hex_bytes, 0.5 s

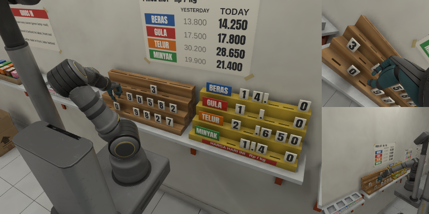R -275 604 964, 4 100 5, 57 -7 82, 6, tips 13 26 105, 13 53 106, 6 36 62. Base. Camera 1585, -5 57 82, 100 9 0

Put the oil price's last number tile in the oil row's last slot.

9668F998D800800800ED5800800800800800800800800800800800800
